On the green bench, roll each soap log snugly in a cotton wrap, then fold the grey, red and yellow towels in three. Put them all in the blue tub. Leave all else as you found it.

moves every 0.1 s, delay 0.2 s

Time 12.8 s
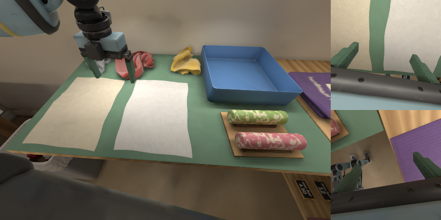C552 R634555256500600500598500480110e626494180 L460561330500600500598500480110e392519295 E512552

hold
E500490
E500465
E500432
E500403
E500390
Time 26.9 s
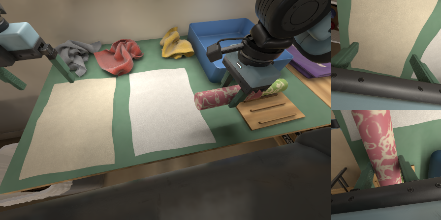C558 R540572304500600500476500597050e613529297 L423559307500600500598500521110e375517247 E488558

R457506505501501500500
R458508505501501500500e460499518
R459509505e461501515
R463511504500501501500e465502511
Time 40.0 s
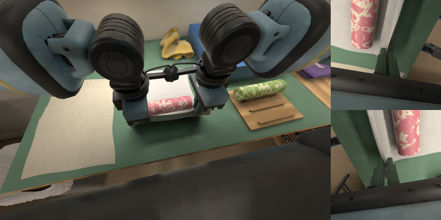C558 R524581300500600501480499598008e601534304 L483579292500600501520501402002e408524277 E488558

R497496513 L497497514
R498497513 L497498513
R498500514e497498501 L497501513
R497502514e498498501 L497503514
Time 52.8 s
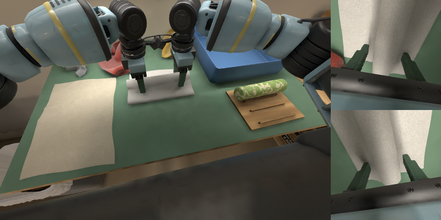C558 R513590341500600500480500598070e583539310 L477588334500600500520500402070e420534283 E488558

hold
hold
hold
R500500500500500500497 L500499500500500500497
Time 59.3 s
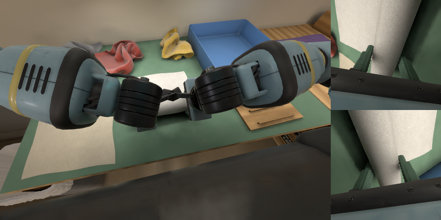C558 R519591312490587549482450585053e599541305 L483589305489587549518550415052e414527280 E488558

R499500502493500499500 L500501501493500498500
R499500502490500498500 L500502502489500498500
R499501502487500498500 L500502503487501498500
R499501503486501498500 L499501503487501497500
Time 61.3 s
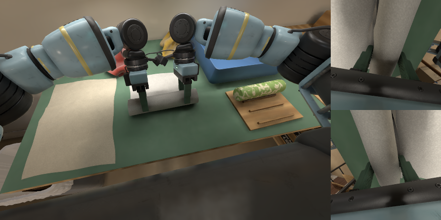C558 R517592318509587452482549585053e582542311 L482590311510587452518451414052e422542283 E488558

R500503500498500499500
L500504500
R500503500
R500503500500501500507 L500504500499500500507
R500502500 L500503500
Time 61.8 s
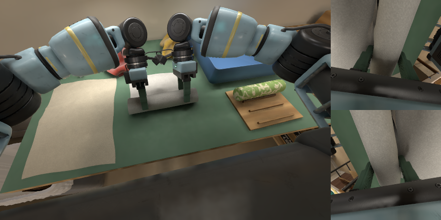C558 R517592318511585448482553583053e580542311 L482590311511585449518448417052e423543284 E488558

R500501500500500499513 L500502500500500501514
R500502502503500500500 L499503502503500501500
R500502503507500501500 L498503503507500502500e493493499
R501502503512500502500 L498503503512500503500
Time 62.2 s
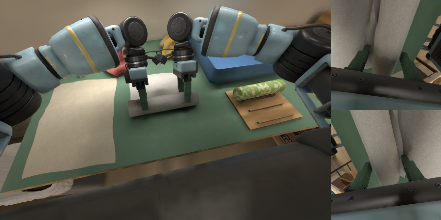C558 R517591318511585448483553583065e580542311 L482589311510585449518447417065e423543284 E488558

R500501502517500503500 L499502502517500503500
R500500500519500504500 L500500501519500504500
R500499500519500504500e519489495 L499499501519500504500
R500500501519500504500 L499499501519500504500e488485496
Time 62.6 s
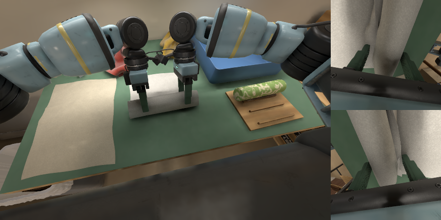C558 R517592318507594466481535592066e587539309 L482590311507594466519466408066e417538282 E488558

R500500502518500504500 L500499501518500503500
R500500501518500504500 L500499501518500503500
R500500501519500504500 L500500500519500504500
R500500500519500503500 L500500501519500504500
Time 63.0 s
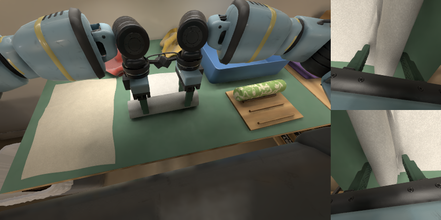C558 R517591319501600493480507598066e593536307 L482590311501600494520494402066e412533280 E488558

R500500500518500503500 L500500501518500504500
R500501501518500504500 L500500501518500504500e501488499
R500501502519500504500 L500500501518501504500
R500501501519500504500 L500500501518501503500
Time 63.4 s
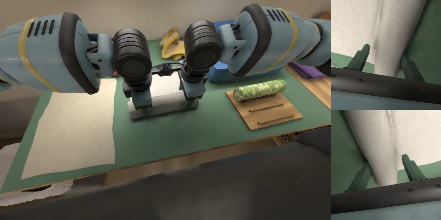C558 R517591319496598522480478595066e598535306 L482590312495597522520523405066e411528279 E488558

R500501501517500503497 L500501501517500503497
R500501501510500502500e501500500 L500502500511500502500
R500503501 L500502500504500501497
R500503501501501500497
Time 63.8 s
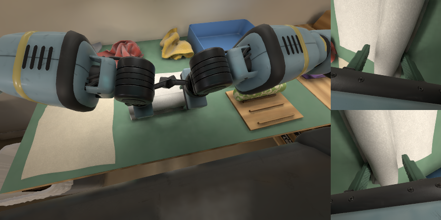C558 R517591319490588546482453586063e599536305 L482590312490588546518547414063e412527280 E488558

R500504502 L500502501500500500497
R500503502500500500497
R500504502499500499500 L499502501498500500497
R500503503493500498497 L499502502492500499500
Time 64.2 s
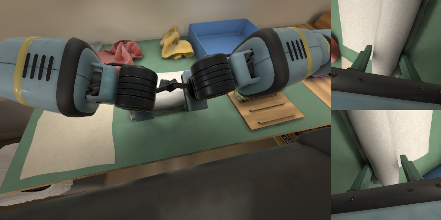C558 R517591319490588547483452586057e599535305 L482589312490587548518549415058e412526280 E488558

R500502504487500497500 L499501504487500498497
R499501504484500497497 L499500504484500497500e498500499
R499500504483500497500 L499500503483500497497
R499500503483500497497 L500501503483500496500
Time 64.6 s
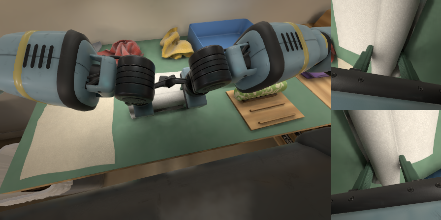C558 R517592320493593535481464591053e598534306 L482590313492593535519536409053e411527279 E488558

R499500503483500497500 L500501502483500496500
R499500503483500497500 L500501502484500496500
R499500503483501497500 L500501503483500497500
R499499503484501497500 L500500503483500497500
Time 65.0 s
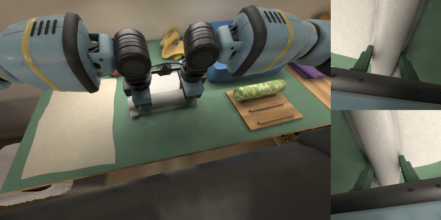C558 R517592321498600510479490597053e594535307 L481591314498599510520510403052e412531280 E488558

R499499504483500497500 L500501503483500497500
R498499503483500497500 L499501503484500497500
R498499503484501497500e482502505 L499501502484500496500
R499499503484501497500 L500501502484500496500
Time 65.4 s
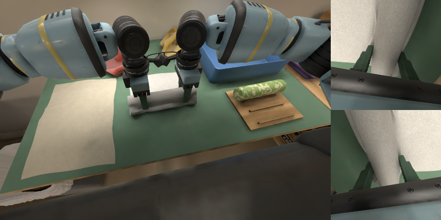C558 R517592323503599484479517596053e588537309 L481591316503599484520484403052e416535282 E488558

R499499503484501497500 L500501503483500497500
R499500503483500497500 L499501503483500497500
R499499503484500497500 L499501503485500497500
R499499502491500498500 L500501501491500499500
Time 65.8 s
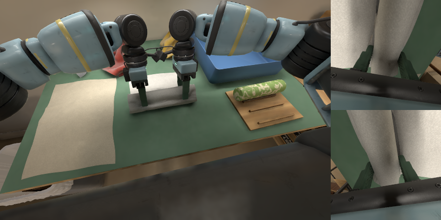C558 R516592324508591460481541589053e580540311 L481590317508591460519459411052e424540284 E488558

L500502500497500500500
R500501500500501500500
hold
L500502500
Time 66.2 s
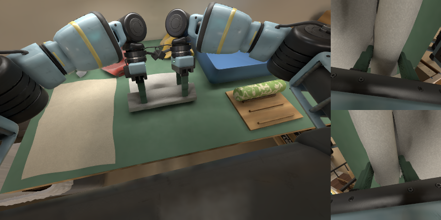C558 R516592324510586449482552584053e576541312 L481590318511586450518448416052e428542284 E488558

R500499501 L500500500e500495500
R500496501501500499500 L500497500501500501500e499494500
R500494501502500500500 L500494501502500501500e497494499
R499492501503501500500 L499492501503500501500
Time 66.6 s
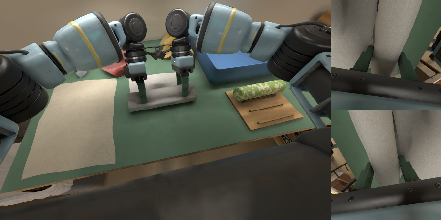C558 R516592324510586449482552584053e576541311 L481590317510586450518449416052e428540284 E488558

R499490502504501501500 L499491502504500501500
R499490503505500501500 L500491503505500501500
R500492504506500501500e503489500 L500491504506500501500
R499492505506501501500 L499491505506500501500
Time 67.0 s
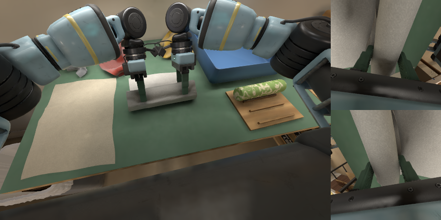C558 R516588325509588454482547586053e578538311 L480587318509588454518453414052e426537284 E488558

R499492505508501501500 L499491505508500501500
R499492506509500502500 L499492506509500502500
R499492507510500502500 L499492507510500502500
R498494508510501502500 L498494508510500502500
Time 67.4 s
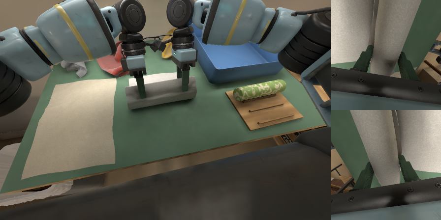C558 R515585327508593464481537591053e580534311 L480583320507593464519464409052e423533283 E488558

R498497508509501502500 L498497508508500502500
R498500508507500501500 L498500508506500501500
R499502509505500500500 L499502508505500501500
R498503508504501501500 L498503508504500501500
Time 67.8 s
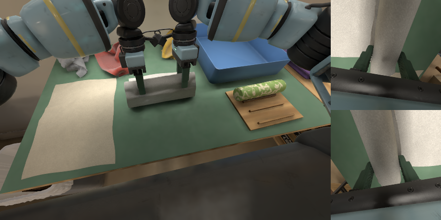C558 R515583331504597477480523595053e582533310 L479582324504597477520477405052e422531283 E488558

R498505508503501501500 L498505507503500501500
R499506508 L499506507
R499506508 L499506507501500500500
R499506507501501500500 L498506506
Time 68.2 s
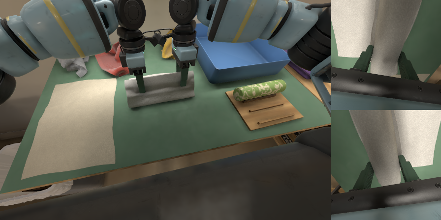C558 R514585334503598482480518596053e582533311 L479583327503598483520482404052e422532283 E488558

R499506506 L498506506
R499506506 L498506506
R499507507 L498506506
R499506507 L498506506
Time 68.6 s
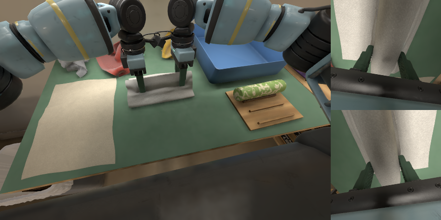C558 R513588337503598483480518596053e580535311 L478586330503599483520483404052e424533284 E488558

R499505507 L499505506
R499504506 L499503505
R499503506 L499502505
R499501505 L499502504
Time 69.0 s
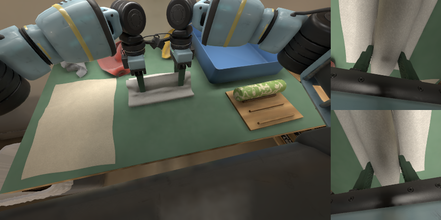C558 R513591340503598483480518596053e578536311 L477589333503599483520483404052e426535284 E488558

L499501502
R500500501
hold
hold
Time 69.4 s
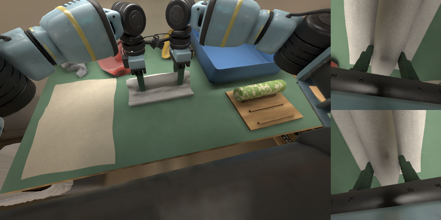C558 R512591342503598483480518596053e577536311 L477590335503599483520483404052e426535284 E488558

R501500498498500499500 L500499497498500500500
R501499495496500499500 L501499495496500499500
R502499494495501499500e499498500 L501499493495501499500
R502500493495501499500 L502499493494501499500e504499500
R502500492494501498500 L502500491493500499500
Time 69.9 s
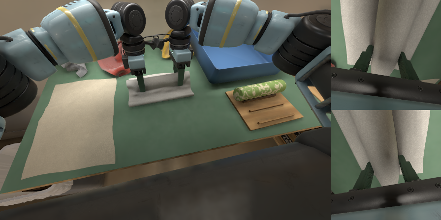C558 R513591340504597478480523595053e577536311 L477590333504598479520479404052e427536284 E488558

R502499491493500498500 L502499491493500499500
R502499491494500499500 L501500491494500499500
R502500491494501499500 L501499490494500499500
R502500491494501498500 L502499490494500499500
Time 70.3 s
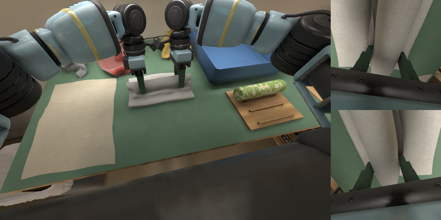C558 R514591336506595469481532593053e576537312 L478590329506595470519469407052e429537285 E488558

R502499491495500499500 L502500491494500499500
R502499491495500499500 L502500491494500499500
R502499491495501499500 L502499490495500499500
R501499491495501499500 L502499490495500499500
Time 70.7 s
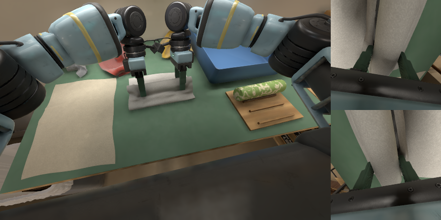C558 R514591332508592461481540590053e575539312 L479590325507592461519460410052e429538285 E488558

R502499491495500498500 L502499490495500499500
R502500491495500498500 L502499491495500499500
R502500491496501499500 L502499491496500499500
R502500491497501499500 L502499491496500499500
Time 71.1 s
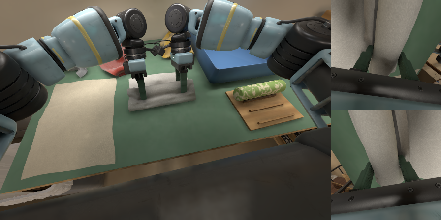C558 R515591328510588454482547587053e575540312 L480590321509589455518454413052e429540285 E488558

R502499491497500499500 L502499490497500499500
R501499491e503496500 L502500491497500499500
R501499491498501500500e503493500 L501500491e495499500
R502499491497501500500e503493500 L502499490498500500500
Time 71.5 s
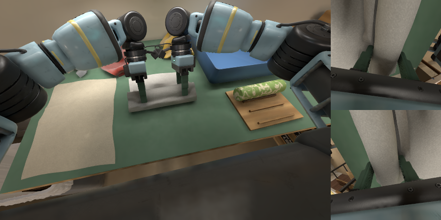C558 R516591324511586451482550585053e577540311 L481590317510586451518450416052e427541284 E488558

R502500491e503495500 L502498491498500500500
R502500492499500499500e502497500 L502499491498500499500
R502499492498500499500 L502500491498500499500
R501499492 L502499492
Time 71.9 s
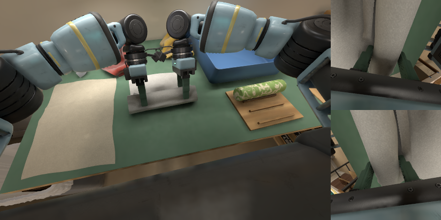C558 R517591320511585448483553583053e578538311 L481590313510585448518447417052e425541284 E488558

R501500493499501500500 L502499492499500500500
R501499494 L502499493
R501499495 L501500495
hold
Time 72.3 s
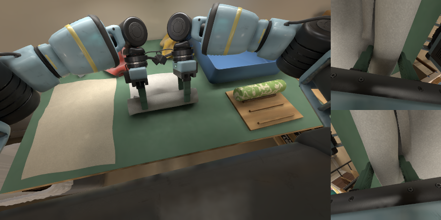C558 R518591317511584446483555582053e580538311 L482590310510584447518446418052e423542283 E488558

L500499499
hold
R500500500
hold
R498500500 L498500500 B500499500
R495500501 L496500500 B499496500
R493499501 L493499501 B498493500
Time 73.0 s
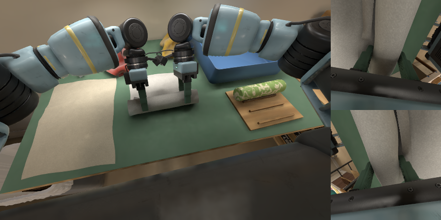C558 R517591316511584446483555582053e581539311 L482590309511584447518446418052e423542283 E488558

R491499501 L492499501 B497491500
R489500501 L490500501 B496490500
R487500501 L487500501 B496488500
R486499501 L486499501 B496487499
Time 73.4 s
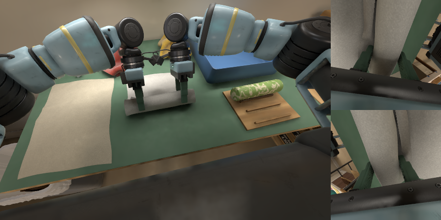C558 R514591317511584446483555582053e577539311 L478590310511584447518446418052e420542282 E488558

R486500502 L486499501 B496486499
R485500502 L486500501 B495486500
R486500502e483497502 L486500501 B495486500
R487499501 L487499501 B496487500
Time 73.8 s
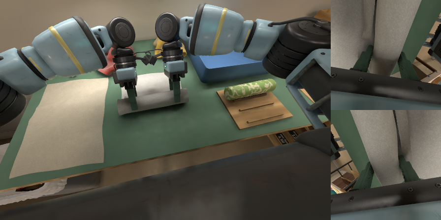C558 R507591317511584446483555582053e570539312 L472590310511584447518446418052e416542281 E488558

R488499501 L489499501e494496498 B497489500
R490499502 L491500501 B497491500
R492500501 L492500500 B498493499
R495500500 L495499500 B498496499
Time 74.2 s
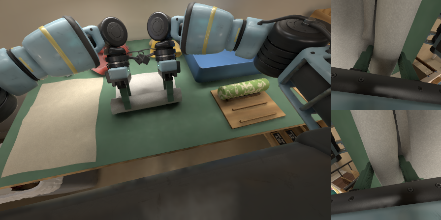C558 R502591318511584446483555582053e565539312 L467590311511584447518446418052e413541280 E488558

hold
hold
hold
hold
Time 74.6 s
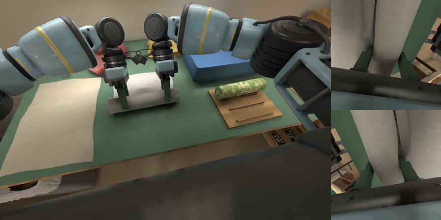C558 R501591318511584446483555582053e564539312 L466590311511584447518446418052e412542280 E488558

hold
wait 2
R500497500503500500500 L500496499502500500500
R499494500505500500500 L500494499504500500500
R499493500507500501500 L500493499506500500500
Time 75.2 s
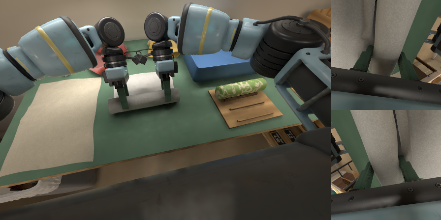C558 R501591318511584447483554582053e564538312 L466590311511584447518446418052e411541280 E488558

R499494500508501502500 L500494499508500501500
R500495500509501502500 L500494500509500502500
R500495500510500501500 L500494499510500502500
R500495500511501502500 L500494499511500502500
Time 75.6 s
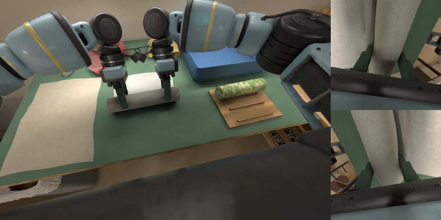C558 R501589318509589456481545588053e568535312 L466587311509590456519456412052e408538278 E488558

R500495500512501502500 L500494499511501502500
R501495500512501502500 L501495499511501502500
R500497500512501502500 L501496499512500502500
R500498499513500502500e510489498 L501497498512500502500e490491494
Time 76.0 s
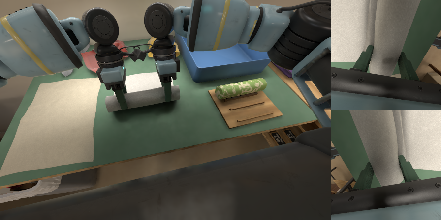C558 R501587318506596472480529594053e573531312 L466585310506596472520471406052e403535276 E488558

R500498499513500502500 L501498498512501502500
R500498498513501503500 L501498497513501502500
R500498498514501503500 L501498497513500502500
R501499497514501503500 L501498496513500503500
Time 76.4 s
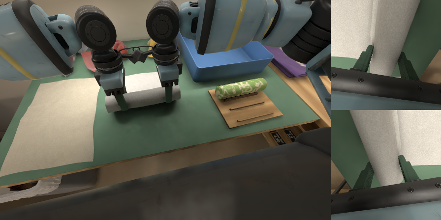C558 R501586317502600491479510597053e577527311 L466584310502600491521491403052e399531273 E488558

R501499497514501503500 L501499496514501503500e494490495
R501499496514500503500 L501499496514501503500
R500499496515500503500 L501499495514500503500
R501499496514501503500 L501499494514500502500
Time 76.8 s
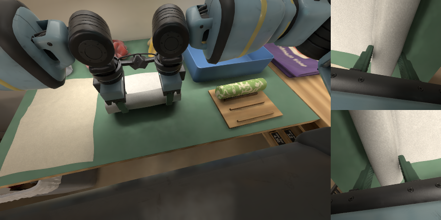C558 R501586316498599512479488597053e580525310 L466584308497599512520513403052e397528272 E488558

R501498496513501503500e501491498 L502498495513501502500
R501499496512501502500 L502499495511500502500
R501499496511501502500 L501499495511500502500
R500499497511500502500 L501499496510501502500
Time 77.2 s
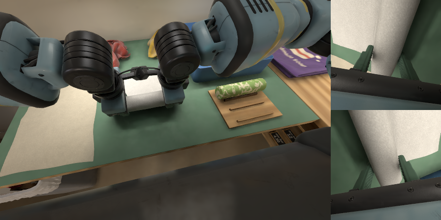C558 R502585313493594532480467592053e581521309 L466583306494594532520533408052e396527271 E488558

R500500497510500502500 L501500496510500503500
R501501497510501502500 L501501496509500503500
R501501497510501502500 L501501496509501502500
R501501496509500502500 L501502496509501502500e504497502
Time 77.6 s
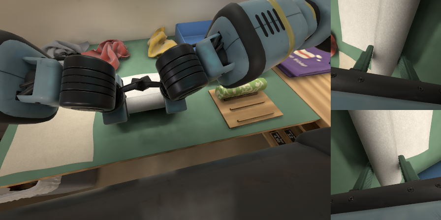C558 R502585312490588547482452586053e579521309 L467583305490588547519548414052e397526271 E488558

R501502497509500502500 L501502496508500502500
R501502497508501502500 L501502496508500502500
R501503497508501502500 L501503495507500502500
R501502497508500501500 L501503496507500501500
